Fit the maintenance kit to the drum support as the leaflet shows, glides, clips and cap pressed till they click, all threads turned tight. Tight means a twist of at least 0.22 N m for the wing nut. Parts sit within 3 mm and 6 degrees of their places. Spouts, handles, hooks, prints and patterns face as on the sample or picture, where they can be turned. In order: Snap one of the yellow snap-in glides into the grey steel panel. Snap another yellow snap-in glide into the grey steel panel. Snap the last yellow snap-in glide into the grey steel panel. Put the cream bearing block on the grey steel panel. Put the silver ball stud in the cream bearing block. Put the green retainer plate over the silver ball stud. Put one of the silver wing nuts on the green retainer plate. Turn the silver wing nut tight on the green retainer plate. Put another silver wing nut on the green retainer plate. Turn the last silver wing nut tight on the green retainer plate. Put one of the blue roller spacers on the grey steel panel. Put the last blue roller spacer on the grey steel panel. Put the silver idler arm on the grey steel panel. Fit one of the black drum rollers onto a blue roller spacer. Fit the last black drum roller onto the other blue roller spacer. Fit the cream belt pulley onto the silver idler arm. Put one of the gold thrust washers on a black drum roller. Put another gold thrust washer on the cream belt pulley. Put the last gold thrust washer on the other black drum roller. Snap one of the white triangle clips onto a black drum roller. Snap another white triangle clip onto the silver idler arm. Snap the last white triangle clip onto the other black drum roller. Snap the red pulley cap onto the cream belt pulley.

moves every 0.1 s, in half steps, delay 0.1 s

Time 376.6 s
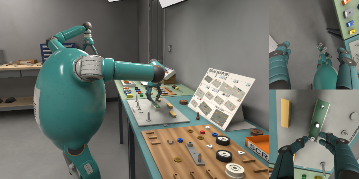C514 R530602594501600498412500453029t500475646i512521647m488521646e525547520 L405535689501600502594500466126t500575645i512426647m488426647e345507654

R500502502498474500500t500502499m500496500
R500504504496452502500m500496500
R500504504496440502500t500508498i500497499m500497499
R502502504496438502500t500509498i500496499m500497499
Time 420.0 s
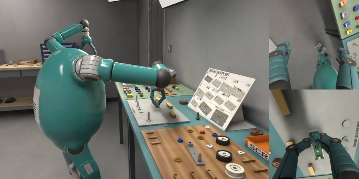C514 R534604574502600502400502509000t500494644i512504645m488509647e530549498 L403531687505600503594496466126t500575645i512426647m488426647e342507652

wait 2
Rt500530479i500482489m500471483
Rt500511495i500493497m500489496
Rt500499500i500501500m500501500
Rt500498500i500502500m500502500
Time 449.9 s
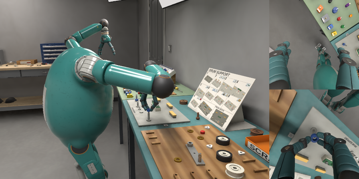C514 R518598533497600506425494566014t500484645i512515646m488515646e526549455 L442531689506600502586496450126t500575645i512426647m488426647e375507666

R500512500
R502512500500500498500
R500512500
R500510500
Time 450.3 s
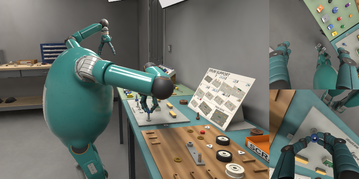C514 R518600532498600506425494566014t500484645i512515646m488515646e525550455 L442531689506600502586496450126t500575645i512426647m488426647e375507666

R500510500
R500510500
R500512500
R500512500
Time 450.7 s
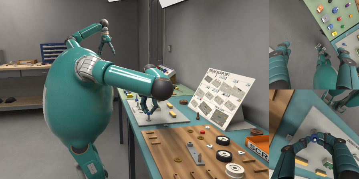C514 R517602533498600506425495566014t500484645i512515646m488515646e525551455 L442531689506600502586496450126t500575645i512426647m488426647e375507666

R500510500
R500510500
R500512500
R500512500
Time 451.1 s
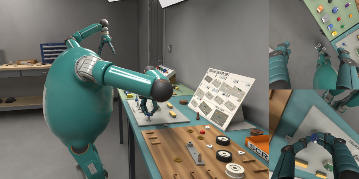C514 R517605533498600506425495566014t500484645i512515646m488515646e525553455 L442531689506600502586496450126t500575645i512426647m488426647e375507666

R500510500
R500510500
R500512500
R500512500
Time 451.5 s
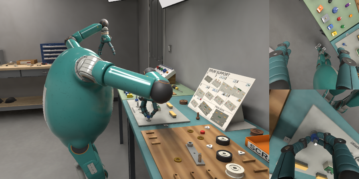C514 R517607532498600506425495566014t500484645i512515646m488515646e524554455 L442531689506600502586496450126t500575645i512426647m488426647e375507666

R500510500
R500510500
R500512500
R500512500
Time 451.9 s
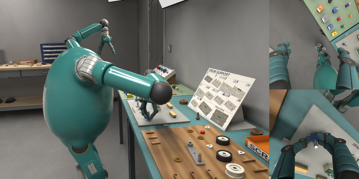C514 R517610532498600506425495566014t500484645i512515646m488515646e524555455 L442531689506600502586496450126t500575645i512426647m488426647e375507666

R500512500
R500510500i500492497
R500500500t500514495i500490497m500487495
R500494500t500516493i500489496m500486494
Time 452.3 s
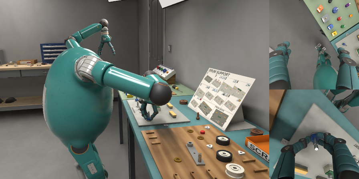C514 R517611532498600506425495566014t500484645i512514646m488515646e524556455 L442531689506600502586496450126t500575645i512426647m488426647e375507666

hold
hold
R500498500
hold
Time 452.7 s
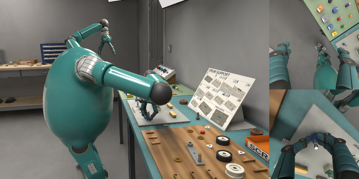C514 R517610533498600506425495566014t500484645i512514646m488515646e524556455 L442531689506600502586496450126t500575645i512426647m488426647e375507666

Rt500515494m500487495
R500494500t500507497i500495498m500494498
Rt500499500i500501500m500501500
Rt500498500i500502500m500502500
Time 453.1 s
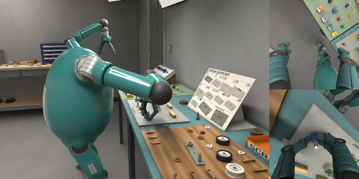C514 R517609533498600506425495566015t500483645i512515646m488516646e524556455 L442531689506600502586496450126t500575645i512426647m488426647e375507666

Rt500497500i500503500m500503500
Rt500497500i500504500m500503500
Rt500495500i500507500m500505500
Rm500505500
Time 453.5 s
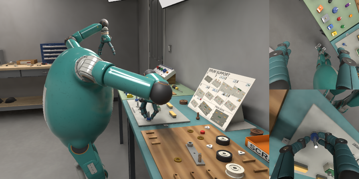C514 R517609533498600506425495566022t500480645i512518646m488519646e524555455 L442531689506600502586496450126t500575645i512426647m488426647e375507666

hold
hold
hold
Rt500499500
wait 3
R500482500
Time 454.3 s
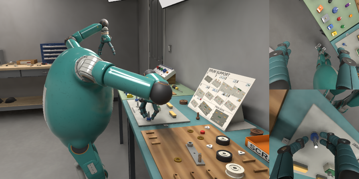C514 R517609533498600506425495566031t500475645i512523646m488523646e524555455 L442531689506600502586496450126t500575645i512426647m488426647e375507666

R500452500
R511428483500498500500
R522420458500494500500
R538436428500492502500
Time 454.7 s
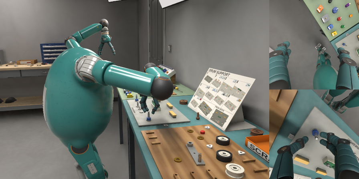C514 R519598530498600506424495565031t500475645i512523646m488523646e525550454 L442531690506600502586496450126t500575645i512426647m488426647e375507666

R548470406498492502500
R557494393498490502500
R557500393500490500500
R559500391500490500500
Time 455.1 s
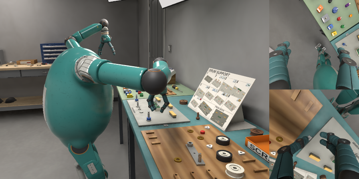C514 R529592510496600505420494560031t500475645i512523646m488523646e516540437 L442531689506600502586496450126t500575645i512426647m488426647e375507666

R559500391498490500500
R559500391498490500500
R559500391498490500500
R559500391498488500500
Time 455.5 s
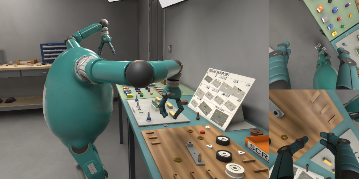C514 R542592486495600505416493554031t500475645i512523646m488523646e503530423 L442531689506600502586496450126t500575645i512426647m488426647e375507666

R559500393498488500500
R556504399498490500500
R548510410498492500500
R535520435500494500500
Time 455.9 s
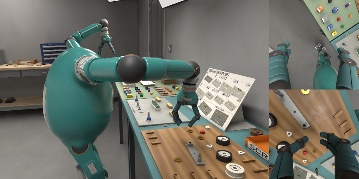C514 R553592463494600504412493547031t500475645i512523646m488523646e496525419 L442531689506600502586496450126t500575645i512426647m488426647e375507666

R519528464
R507524487498498498500
R500512498
hold
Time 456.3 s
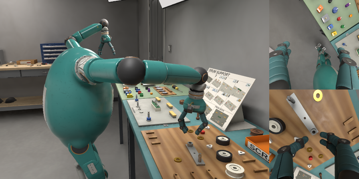C514 R557597456494600503411493545031t500475645i512523646m488523646e496527419 L442531689506600502586496450126t500575645i512426647m488426647e375507666

R500500500500500500500
hold
hold
R500500502
hold
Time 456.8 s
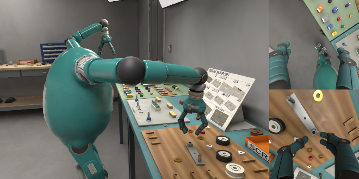C514 R557597456494600503411493545031t500475645i512523646m488523646e496527419 L442531689506600502586496450126t500575645i512426647m488426647e375507666

hold
R500502502
hold
hold
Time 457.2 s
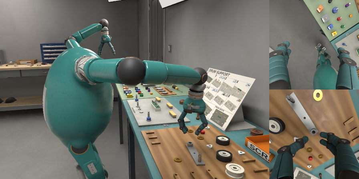C514 R557597456494600503411493545031t500475645i512523646m488523646e496527419 L442531689506600502586496450126t500575645i512426647m488426647e375507666

hold
R502524500
R502550498
R500560498
R500550498
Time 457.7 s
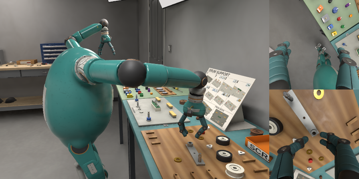C514 R557602456494600503411493545031t500475645i512523646m488523646e497529419 L442531690506600502586496450126t500575645i512426647m488426647e375507666

R500538500
R500524500
R500512500e502498502
R500504500
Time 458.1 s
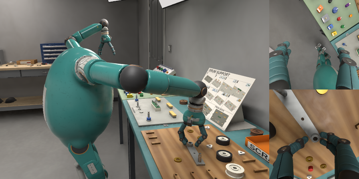C514 R557611456494600503411493545031t500475645i512523646m488523646e498534419 L442531689506600502586496450126t500575645i512426647m488426647e375507666

hold
Rt500503500i500496500m500496500
Rt500511500i500489500m500489500
Rt500510497i500492498m500492498
